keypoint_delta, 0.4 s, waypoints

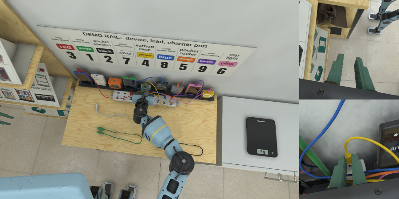R -25 1027 402, 11 41 90, 99 0 -12, 11. L -710 955 190, 40 91 -11, -24 -1 -97, 22. Base. Camera 1123, 0 95 30, 100 0 0

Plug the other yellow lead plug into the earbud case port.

R499509500512500499489500502 L500500500
